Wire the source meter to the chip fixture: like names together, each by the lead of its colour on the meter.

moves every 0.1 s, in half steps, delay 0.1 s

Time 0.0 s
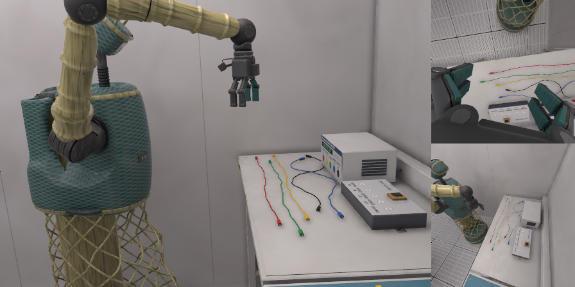C514 R521548587501600500542500591112e414467538

hold
B501500504
B505500514
B510500527
R506502503 B514500540
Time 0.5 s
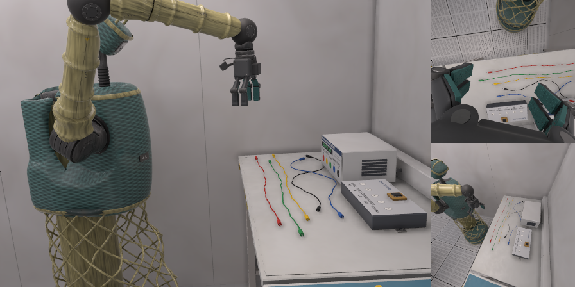C514 R524547591501600500540500592112e417467538

B517501551
B521501561
R501500504 B524501567
B525502572
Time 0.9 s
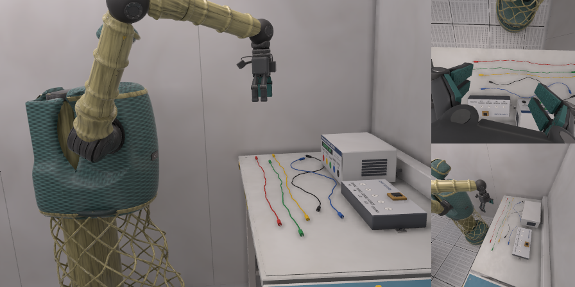C514 R541548613501600500524500597112e441467543

B526502576
B526502572
B525502568
B522501563
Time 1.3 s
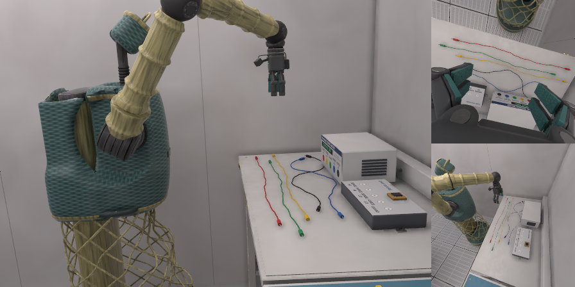C514 R557548648501600500502500600112e475467557

B519501554
B516501546
B512501533
B507501520
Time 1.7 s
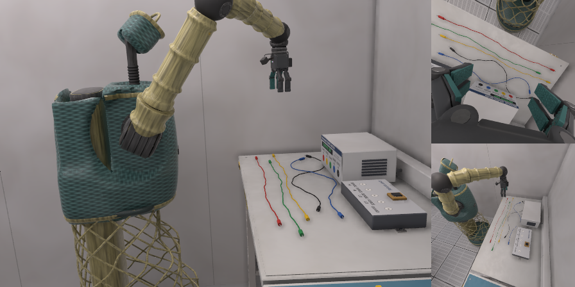C514 R564548675500600500485500599112e502467574

R497498494
hold
hold
hold
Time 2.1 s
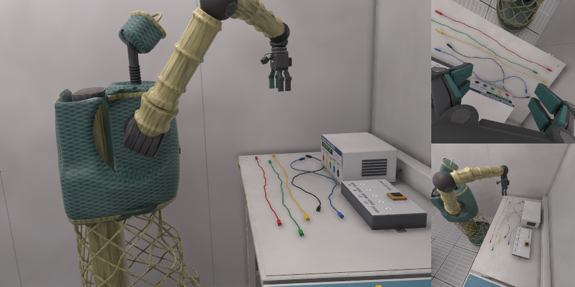C514 R564548676501600500484500599112e503467575

hold
hold
hold
hold
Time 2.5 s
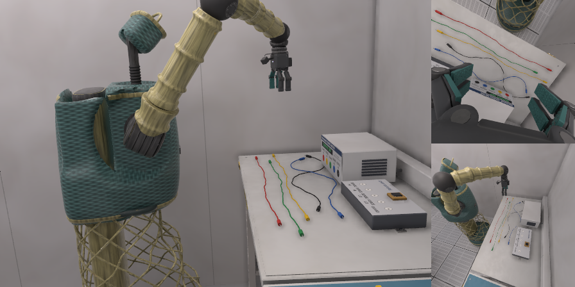C514 R564548676501600500484500599112e503467575

hold
R503510510500500500460 B500500500
R509522521500500500460
R517538534500500500460
R523552547500498500460
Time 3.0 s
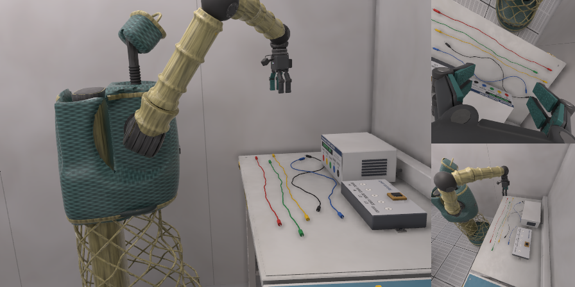C514 R566551679501600500484500599087e506468579

R528566559500492500460e550528558
R533576568500488500471e560538567
R536584574500484500500e563544574
R537588578500482500500e561550578
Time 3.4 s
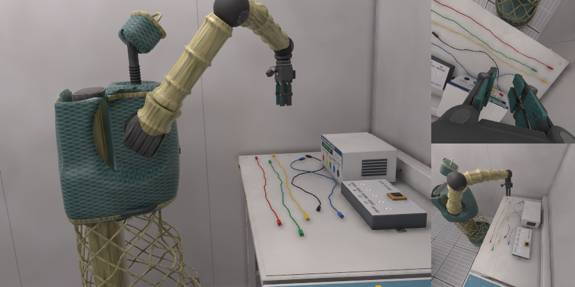C514 R571564690500600500479500598030e515473590

R537590580500482500500e559558581
R539590579500482500500e557562581
R539590579502482500500e553564580
R537590580502484500500e547568578
